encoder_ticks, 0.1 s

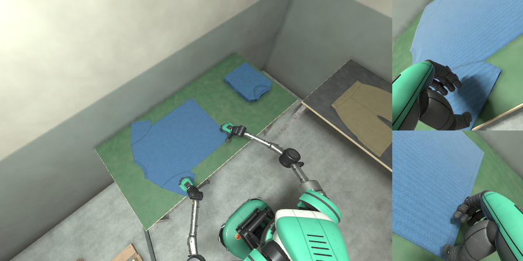R joints 79 32 -64 58 52 -58 25, 728 -244 55, 0 0 -100, 100 0 0, 48, tips 15 15 124, 21 78 126, 4 77 125, -12 78 122, -28 80 109. L joints 84 52 -80 97 51 -64 52, 610 208 65, -1 2 -100, -100 0 1, 45, tips 15 -18 124, 21 -78 125, 4 -79 125, -12 -78 122, -27 -80 110. Torso joints 211. Base. Camera 400 253 1366, 34 -24 -91, -64 -76 -4
2944,2410,1323,2706,2643,1382,2332,48,15,15,124,21,78,126,4,77,125,-12,78,122,-28,80,109,2999,2634,1135,3156,2631,1316,2636,45,15,-18,124,21,-78,125,4,-79,125,-12,-78,122,-27,-80,110,211,0,0,2048

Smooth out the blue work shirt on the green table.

2940,2403,1323,2692,2641,1393,2328,34,15,22,123,21,72,125,4,75,125,-12,78,122,-28,80,109,2979,2627,1130,3121,2619,1352,2625,45,15,-17,124,21,-77,125,4,-77,125,-12,-78,122,-27,-80,110,211,0,0,2048
